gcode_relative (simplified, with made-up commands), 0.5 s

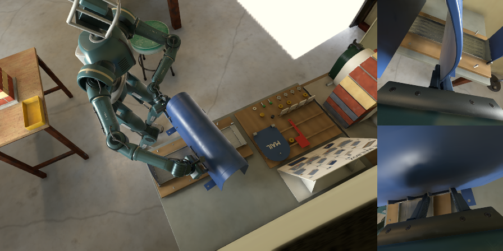R 589 -481 879, 42 39 -82, 67 -74 -1, 53. L 374 -219 859, 52 -58 -62, -74 -67 1, 3. Base. Camera 676 -860 2023, -15 46 -87, 99 15 -9

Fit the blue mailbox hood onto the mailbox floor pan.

T1 G91 G1 X-0.3 Y1.2 Z23.9 A0.3 B-0.1 C0.5 S39.9
T2 G91 G1 X-2.6 Y-0.1 Z24.4 A0.3 B-0.2 C0.5 S0.2
